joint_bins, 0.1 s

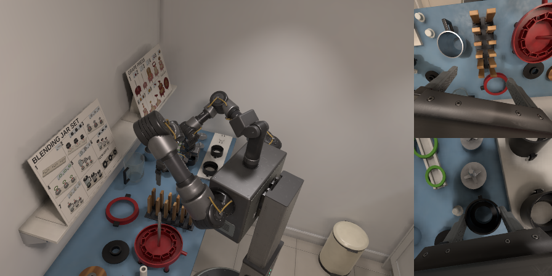R joints 101 23 -130 101 -70 -8 57, 534 -303 60, 12 -33 -94, -94 -33 0, 71. L joints 138 6 -126 122 -41 27 -158, 411 80 270, 0 0 -100, 0 100 0, 110. Torso joints 783. Base. Camera -281 976 1364, 39 -70 -60, -83 -55 10

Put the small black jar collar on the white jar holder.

136 140 125 132 127 129 118 142 128 128 128 128 128 128 128 255 128 128 128 128
